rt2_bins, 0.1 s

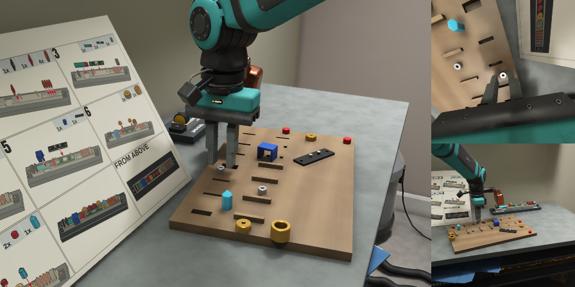R 632 -120 42, 0 0 -100, 95 30 0, 21. Camera 218 395 358, 58 -71 -40, -77 -64 1

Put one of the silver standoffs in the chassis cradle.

0 128 128 126 128 128 128 206
